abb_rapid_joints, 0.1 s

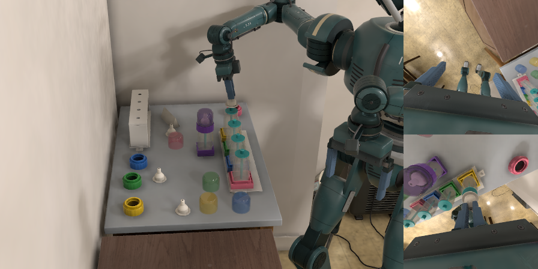R joints 85 125 -90 124 -80 92 -123, 166 -481 172, -11 17 -98, -84 -54 0, 11. L joints 102 34 -87 90 -80 100 -122, 486 144 291, 0 0 -100, 0 -100 0, 110. Torso joints 410. Base. Camera 1387 555 962, -62 -60 -51, -69 72 0
T_ROB_R: MoveAbsJ [85.4,124.7,-89.6,124.3,-79.8,92.3,-123.3], vmax, fine, tool0;
T_ROB_R: g_MoveTo 10.7;
T_ROB_L: MoveAbsJ [102.3,33.6,-86.7,90.4,-79.6,99.9,-122.0], vmax, fine, tool0;
T_ROB_L: g_MoveTo 110.0;
Set_torso [410.2];
Set_base [0.0,0.0,0.0];

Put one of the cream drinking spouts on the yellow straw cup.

T_ROB_R: MoveAbsJ [85.2,124.6,-90.4,124.2,-80.2,91.4,-123.4], vmax, fine, tool0;
T_ROB_R: g_MoveTo 9.0;
Set_base [0.0,-0.3,0.0];
